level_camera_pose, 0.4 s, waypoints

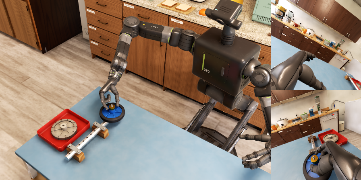R -115 937 962, 32 61 -73, -92 0 -40, 22, tips 15 21 124, 15 73 126, 6 44 74, -10 40 66, -21 39 60. L 395 824 624, -92 35 16, 21 10 97, 96, tips 15 12 123, 21 -106 124, 4 -106 125, -13 -107 122, -28 -104 102. Base. Camera 1899, 0 66 75, 100 0 0
R471734491532561427408500460022t500500500i500500500m500500500r500500500l500500500 L599706406408535516521510597096t500500500i500500500m500500500r500500500l500500500 B500500500

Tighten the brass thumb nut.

R471735490532561427408500460013t500505500i500492500r500500501 L599706406408535517521510597096
